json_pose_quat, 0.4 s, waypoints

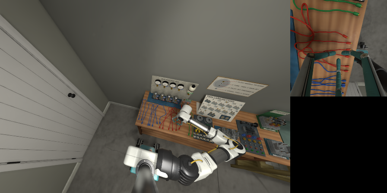R 419 -245 120, -6 1 -100, -92 40 6, 23, tips 0 -18 200, 16 9 199, -16 9 200. Base. Camera 40 7 1184, 49 13 -86, 25 -97 -1
{"arm": {"position": [0.419, -0.245, 0.120], "rotation": [0.024, 0.549, -0.835, -0.020], "gripper": 0.023, "thumb": [0.000, -0.018, 0.200], "index": [0.016, 0.009, 0.199], "middle": [-0.016, 0.009, 0.200]}, "base": [0.000, 0.000, 0.000]}

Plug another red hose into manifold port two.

{"arm": {"position": [0.374, -0.211, 0.094], "rotation": [0.038, 0.773, -0.631, -0.057], "index": [0.015, 0.009, 0.200], "middle": [-0.016, 0.008, 0.200]}}
